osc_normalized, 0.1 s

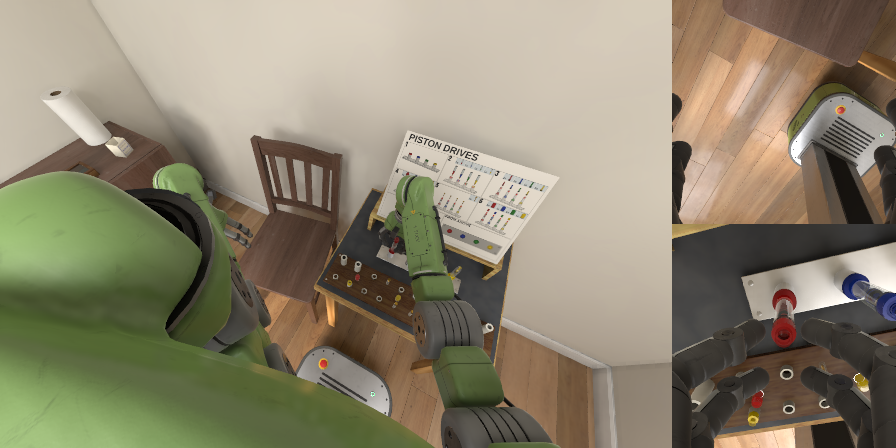R 532 49 122, 0 0 -100, -19 -98 0, 22, tips 19 -19 147, 18 19 146, -18 19 146, -18 -19 146. L 259 504 185, 0 0 -100, 51 -86 0, 126, tips 18 74 147, 18 -74 147, -18 -74 147, -18 74 147. Base. Camera 95 35 830, 49 26 -84, 47 -88 0

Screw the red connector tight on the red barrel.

[0.006, -0.024, 0.001, 0.000, 0.000, 0.353, 0.65, 0.000, 0.000, 0.000, 0.000, 0.000, 0.000, 0.000, 0.000, 0.000, 0.000, 0.000, 0.000, 0.000, 0.000, 0.000, 0.000, 0.000, 0.000, -1.00, 0.000, 0.000, 0.000, 0.000, 0.000, 0.000, 0.000, 0.000, 0.000, 0.000, 0.000, 0.000, 0.000, 0.000, 0.000]
